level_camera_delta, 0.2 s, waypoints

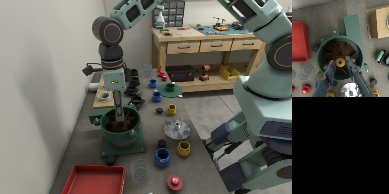R -102 364 429, 0 100 -1, -19 1 98, 32. Base. Camera 505, -1 57 82, 100 2 0

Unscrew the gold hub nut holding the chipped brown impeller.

R500500500499502500505 B500500500
